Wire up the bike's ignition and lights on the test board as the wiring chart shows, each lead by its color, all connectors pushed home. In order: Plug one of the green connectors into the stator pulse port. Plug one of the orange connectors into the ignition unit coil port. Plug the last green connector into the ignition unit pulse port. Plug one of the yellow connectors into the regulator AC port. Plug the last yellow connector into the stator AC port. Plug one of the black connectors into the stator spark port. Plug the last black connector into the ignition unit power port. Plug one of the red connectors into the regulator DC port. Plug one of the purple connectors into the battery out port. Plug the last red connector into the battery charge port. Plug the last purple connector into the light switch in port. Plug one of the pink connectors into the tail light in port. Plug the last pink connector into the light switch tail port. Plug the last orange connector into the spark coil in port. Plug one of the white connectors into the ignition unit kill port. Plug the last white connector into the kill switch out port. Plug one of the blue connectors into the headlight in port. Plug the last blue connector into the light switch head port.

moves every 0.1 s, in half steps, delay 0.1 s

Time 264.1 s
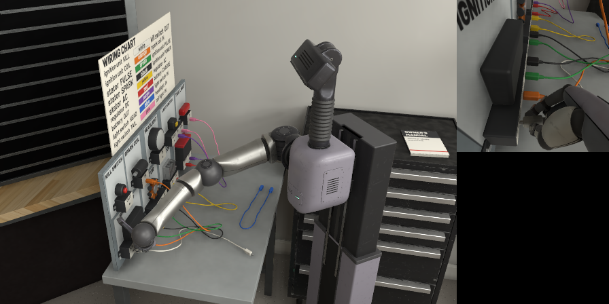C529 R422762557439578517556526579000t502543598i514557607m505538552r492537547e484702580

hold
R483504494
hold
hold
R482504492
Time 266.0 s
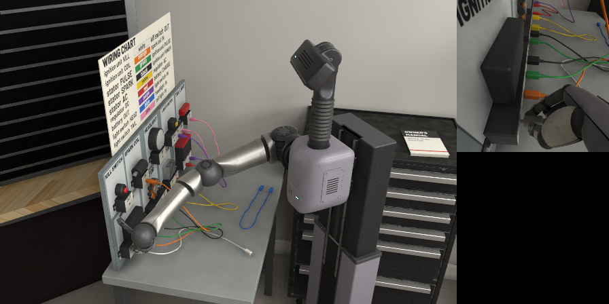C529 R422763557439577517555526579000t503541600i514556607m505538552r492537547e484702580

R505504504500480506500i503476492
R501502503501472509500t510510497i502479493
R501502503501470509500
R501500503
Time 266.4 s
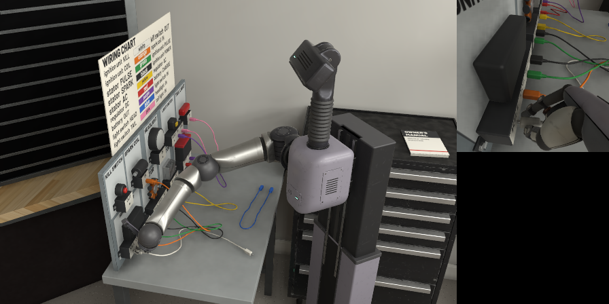C529 R424763557435575511546528584000t505537602i517553607m505538552r492537547e481701587

R506502500501488504500i501481493
R512502495
R517502493
R521500492500498500500
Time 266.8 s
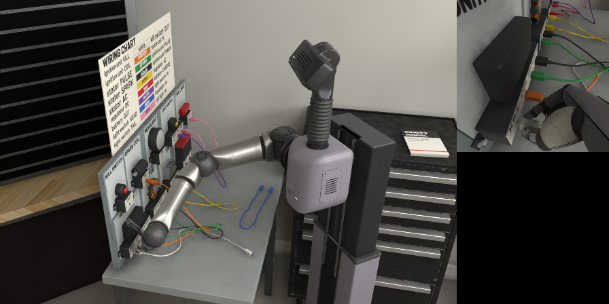C529 R424763558433574507540529587000t506534603i514552607m505538552r492537547e480699591

R523500493
R521498494t505514494i501483494
hold
hold
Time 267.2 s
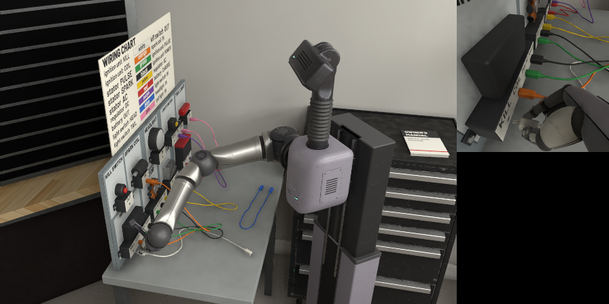C529 R427763557433574506539529588000t506534603i514552607m505538552r492537547e480699592

hold
hold
Ri502484495
R499494502
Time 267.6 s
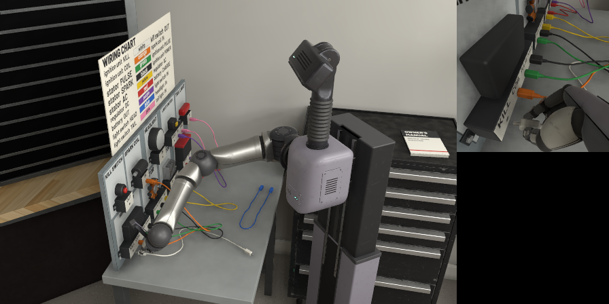C529 R427763557433574506539529587000t505534602i514552607m505538552r492537547e480699593

R497490503
R494490504
R494492504
R492496504
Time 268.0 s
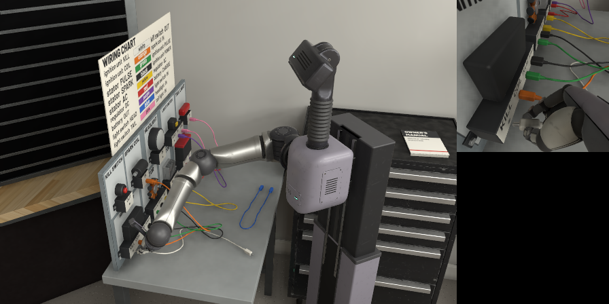C529 R427763557433574506539529587000t505535602i515552607m505538552r492537547e480699593

R491498501
R491498501
R491498501
hold
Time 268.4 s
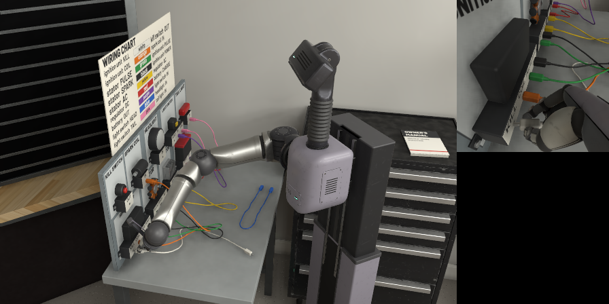C529 R425762558433574506539528587000t504535602i515552607m505538552r492537547e480699593

hold
hold
hold
hold
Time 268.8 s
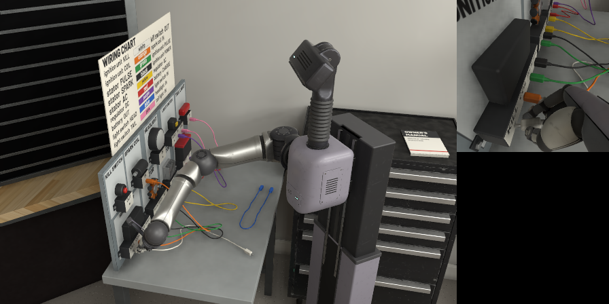C529 R425762558433574506539528587000t503537601i515552607m505538552r492537547e480699592

hold
R501498498
hold
hold
R503498499t509512496
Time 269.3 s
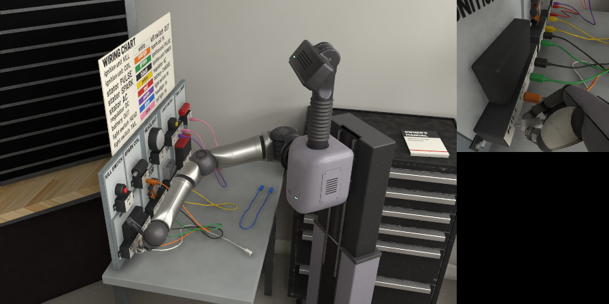C529 R425762558433574506539528587000t503537601i515552607m505538552r492537547e480699593

R508498496
R512498495
R516498495
R520498496
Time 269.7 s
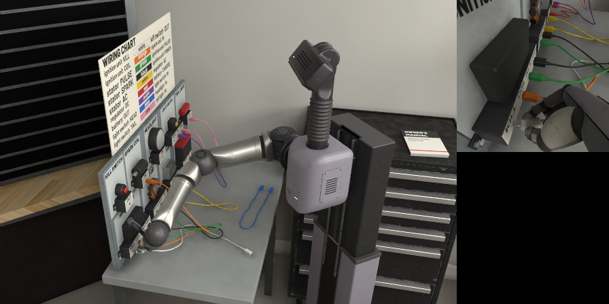C529 R425762558433574506539529588000t503537601i515552607m505538552r492537547e480699593

R523498495
R521498494
hold
R509498497
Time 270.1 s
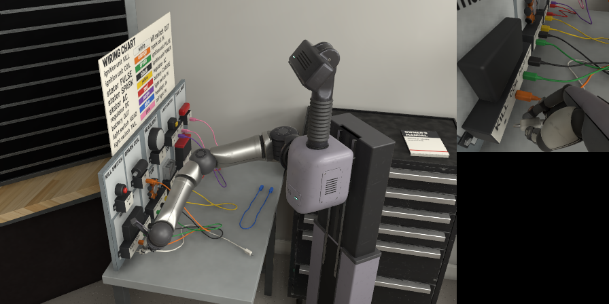C529 R428762557433574506539529587000t503537601i515552607m505538552r492537547e480698594

hold
hold
hold
R511488497
R523478495
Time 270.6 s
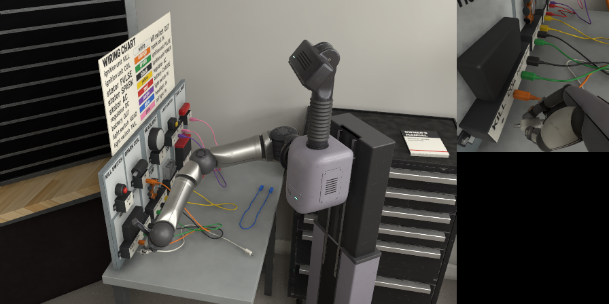C529 R429762557433574506539529587000t503537601i515552607m505538552r492537547e480698594

R540466488504498501500t510512496
R554462482506496500500
R572472473513492500500e499474485
R586484462517488499500e502466463
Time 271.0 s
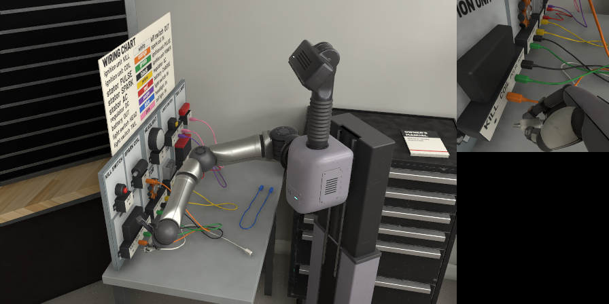C529 R434758555433574506538528588000t504536601i515552607m505538552r492537547e479696595

R594502457519486500500e506464441
R598512452521486500500e513472428
R598518452520488502500e519474420
R598522452520488502500e526480412
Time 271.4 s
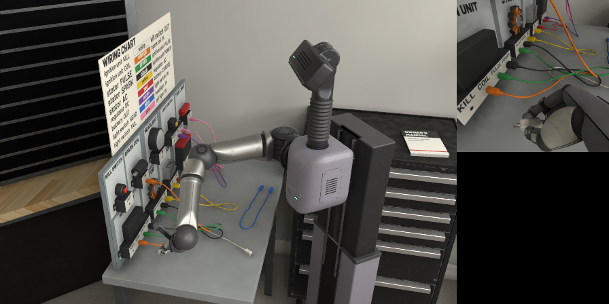C529 R447757549432573508532519593000t504536601i515552607m505538552r492537547e480691588

R596524451518488502500e533480404
R593528452518488502500e542488402
R581536459520486502500e548500402
R565546466520488504500e554510410
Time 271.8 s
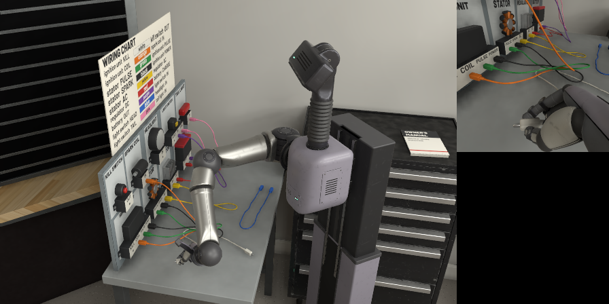C529 R463761542430571511525510596000t504536601i515552607m505538552r492537547e485688573

R545554479516490503500e545524432
R525552487510494503500
R512546495
R504532499502498501500
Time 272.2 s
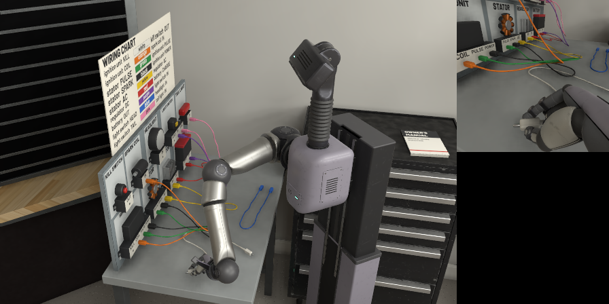C529 R471769538428568513519501598000t504536601i515552607m505538552r492537547e492691561

R502518501
hold
hold
hold
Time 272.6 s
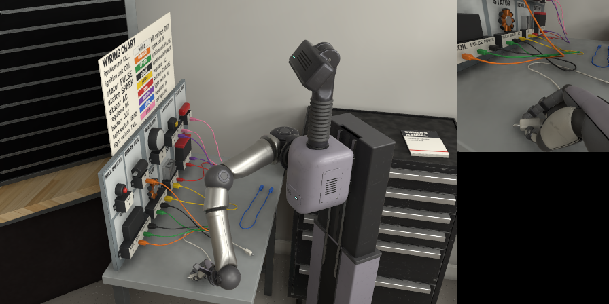C529 R471773538428568513518500598000t504536601i515552607m505538552r492537547e494694560

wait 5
Rt505506498i500492497
Rt501500500i500499500
R502500501t500498500i500501500
Rt500497500i500502500
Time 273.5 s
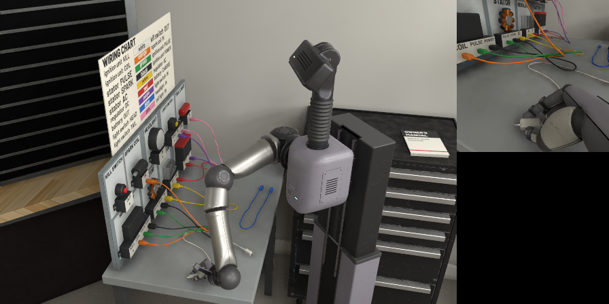C529 R471773538428568513518500598000t504536601i516554607m505538552r492537547e494695560

Rt500496500i500503499
Rt502490502i499507499m500499502r500499502
Rt506483503i499509498m500499505r500498505
Rt509481503i498505499m500500506r500498506
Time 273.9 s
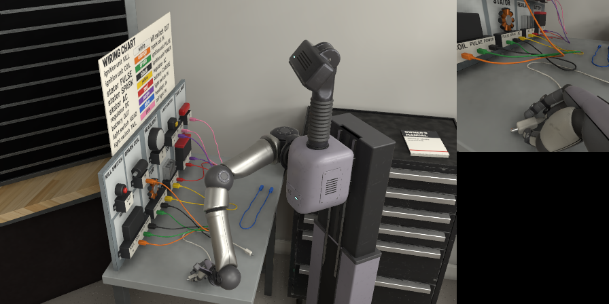C529 R471774538428568513518500598005t505530602i515558606m505537553r492536547e494695560

Rt507488502i498500499m500500505r500498506
Rt503498501m500500505r500499504
Rm500499504
hold
